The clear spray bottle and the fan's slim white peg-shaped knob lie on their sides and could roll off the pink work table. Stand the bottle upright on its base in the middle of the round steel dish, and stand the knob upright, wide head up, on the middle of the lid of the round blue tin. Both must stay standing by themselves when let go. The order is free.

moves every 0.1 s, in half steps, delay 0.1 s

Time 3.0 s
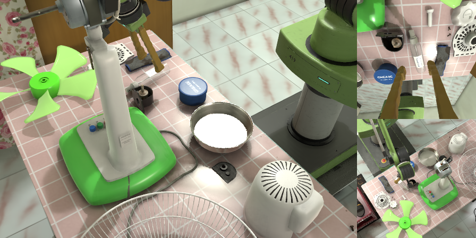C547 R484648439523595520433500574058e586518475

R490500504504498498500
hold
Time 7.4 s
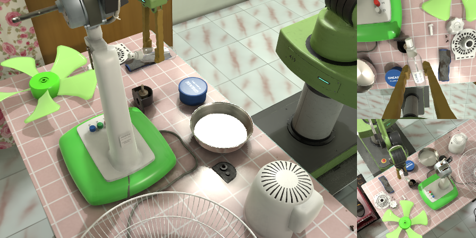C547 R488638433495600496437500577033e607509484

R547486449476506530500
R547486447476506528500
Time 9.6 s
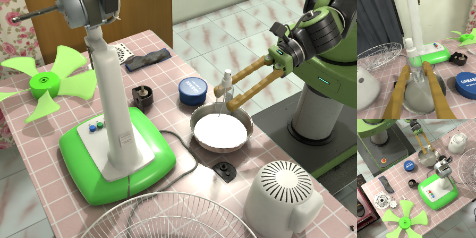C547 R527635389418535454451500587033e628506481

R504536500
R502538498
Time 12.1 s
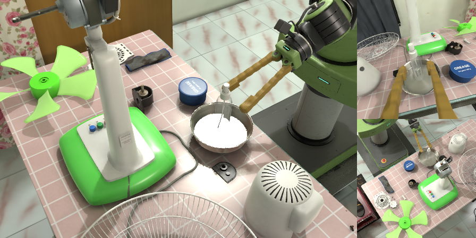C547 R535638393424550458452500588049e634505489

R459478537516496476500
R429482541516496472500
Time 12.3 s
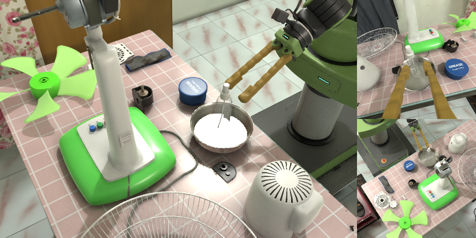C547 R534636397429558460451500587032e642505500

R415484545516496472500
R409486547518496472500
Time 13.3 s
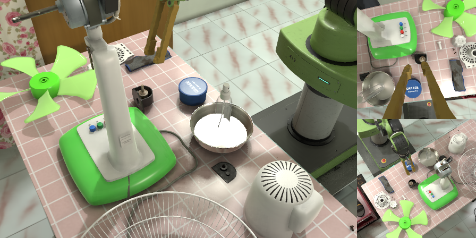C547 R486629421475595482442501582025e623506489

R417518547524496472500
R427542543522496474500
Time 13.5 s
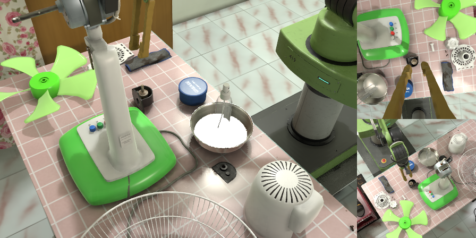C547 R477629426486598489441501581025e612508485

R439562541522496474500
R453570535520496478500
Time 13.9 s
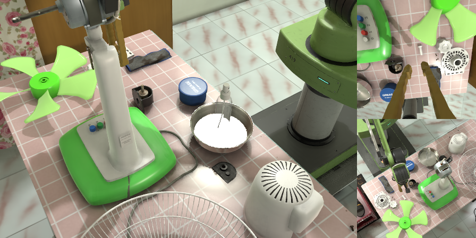C547 R464643434504600503439501579025e587517478

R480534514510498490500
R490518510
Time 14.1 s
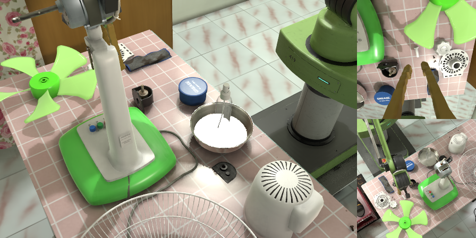C547 R462648436509599507438501579025e579522476

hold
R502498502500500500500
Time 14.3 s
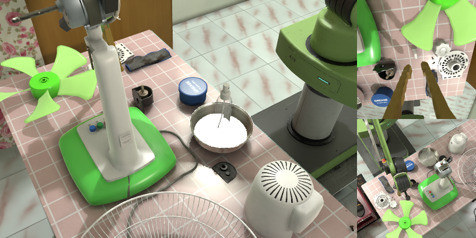C547 R461649437511599508438500578025e576524475

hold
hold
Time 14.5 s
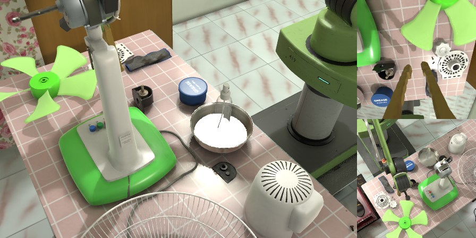C547 R461649437511599508438500578025e576524475

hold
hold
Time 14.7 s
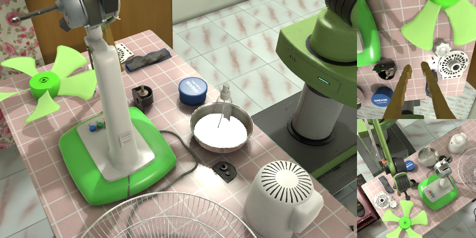C547 R461649437511599508438500578025e576524475

R500498502500500502540
R498498504494498506540
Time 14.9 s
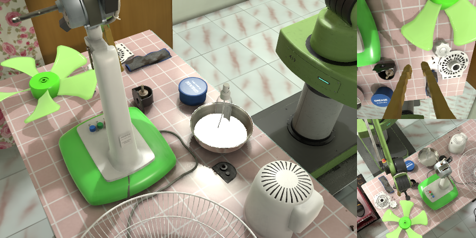C547 R461649437511599508438500578025e576524475

R494500504488494512540
R490502506484492520540
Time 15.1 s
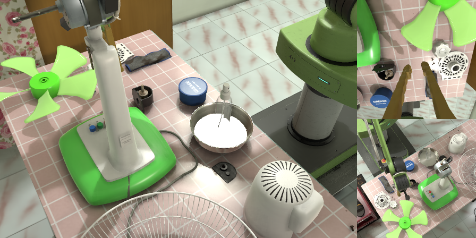C547 R460649437508600506437500578030e577523475

R488504506480490524540
R488502508476488526540
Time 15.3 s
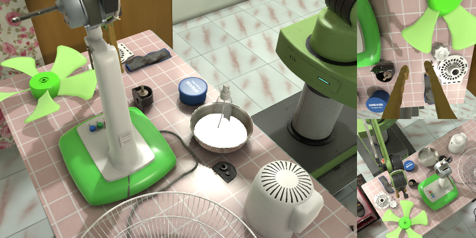C547 R459650437500600500435500576046e579521477

R488502508474488526536
R488502506474488526500
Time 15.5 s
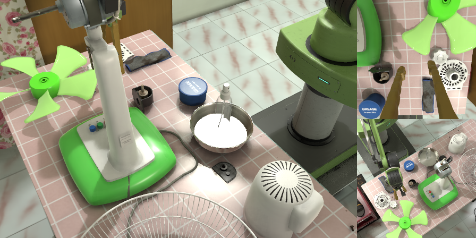C547 R458651438491599491431500572064e583519480

R488500508474488526500
R488502506472488524500
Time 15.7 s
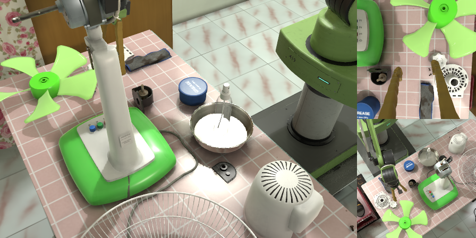C547 R456651439482597482428500569082e586517482

R488502508472488524500
R488502506472488522500
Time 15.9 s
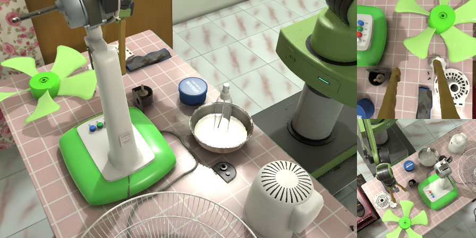C547 R455651439475592471425500566086e588516485

R490500506472488522500
R490500506472488522500
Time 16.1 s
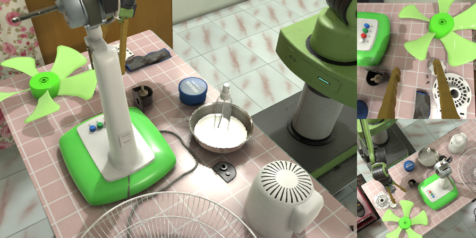C547 R454652440469587461422500563086e588516487

R490500506472488522500
R490500508470488520500
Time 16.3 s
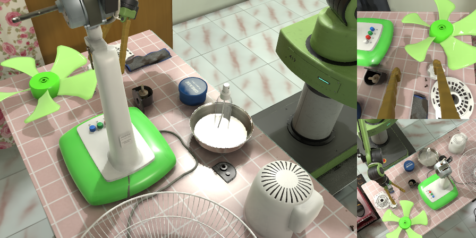C547 R452652441464580452420500560086e587516489

R490500508470488518500
R490500506470488518500
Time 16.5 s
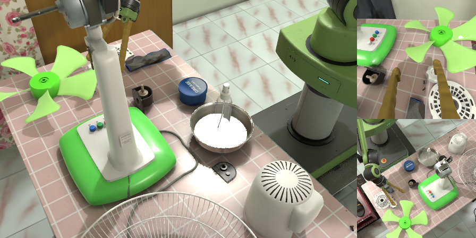C547 R451652441461571442417500556086e585517491

R490500506472488516500
R492498506474490514500
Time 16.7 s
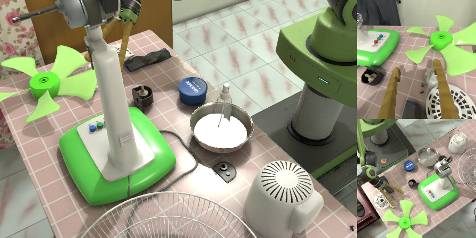C547 R450653442459562433415500553086e580519493

R494498506480492512500
R496498504486494508500
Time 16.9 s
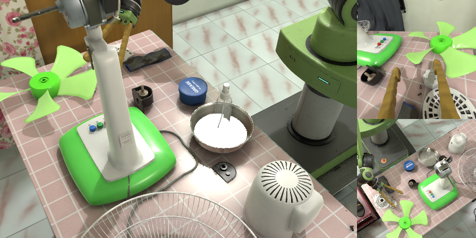C547 R449653442458554427413500550086e576522495

R498498502490494504500
R500498502494496502500
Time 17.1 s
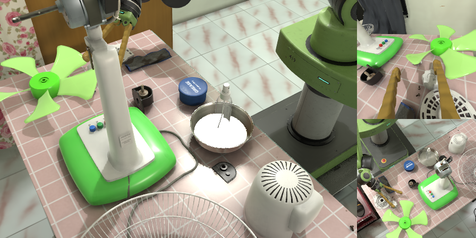C547 R449653443458549424412500548086e573523496

hold
hold
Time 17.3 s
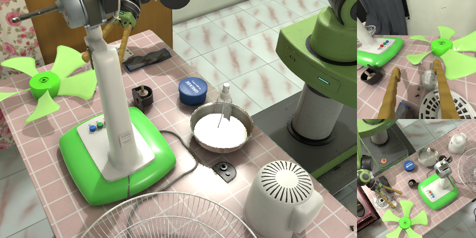C547 R449653443459548422412500547086e571524496

hold
R494508486
R486518470500502500500
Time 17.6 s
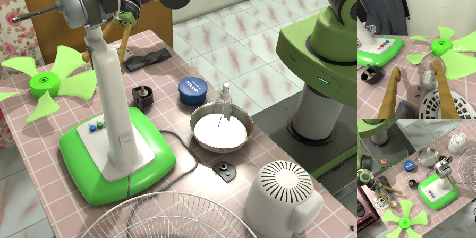C547 R449653443459548422412500547086e571524496

R479524462
R481520464
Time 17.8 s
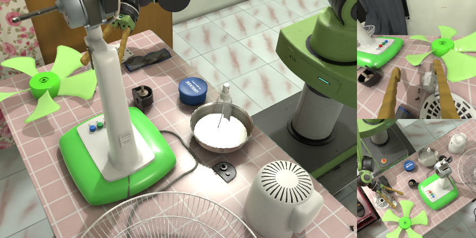C547 R447655440458548423412500548086e569526495

R484518470
R488514476
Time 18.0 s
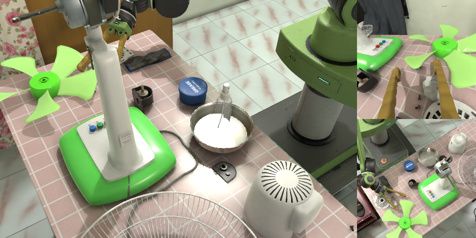C547 R445657436458548423412500548086e566528493

R492510480
R492508484
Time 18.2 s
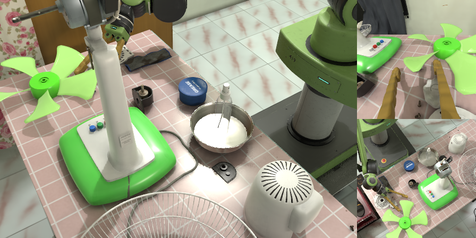C547 R443659433458548423412500548086e564529492

R494508486
R494508488
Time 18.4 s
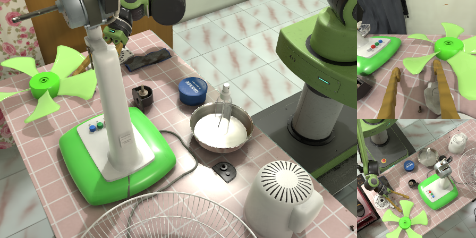C547 R442660431458548423412500548086e563530491

R496504492
hold
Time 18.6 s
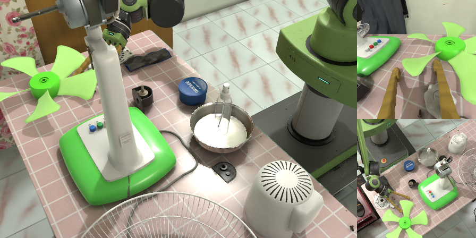C547 R441661430458548423412500548086e562531490

hold
R502498500500500500460
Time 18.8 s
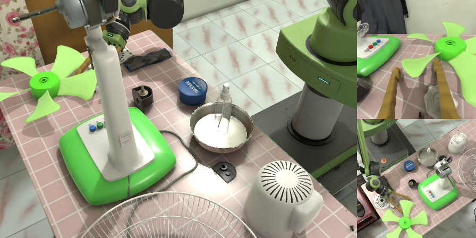C547 R441662429458548423412500548086e561532490

R502498500500500500460
R502498502500500500460
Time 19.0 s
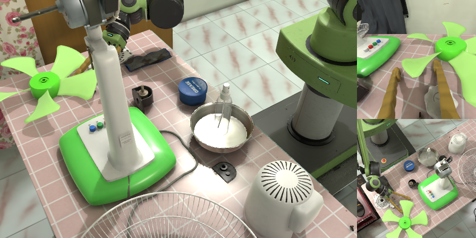C547 R441662429458548423412500548083e561532490

R502496502500500500460
R502496502500500500461
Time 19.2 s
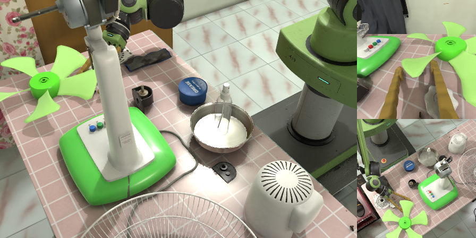C547 R441662429458548423412500548067e562532490

hold
R500498500
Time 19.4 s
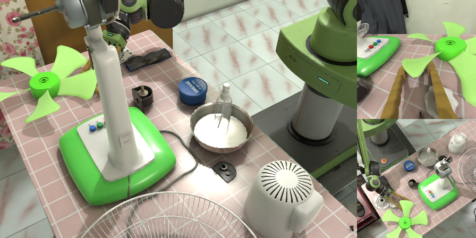C547 R441662429458548423412500548049e562531490

hold
hold
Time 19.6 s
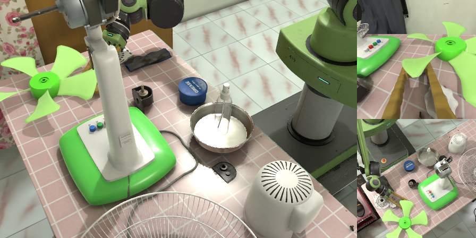C547 R441662429458548423412500548037e562531490

hold
R502498502500500500493
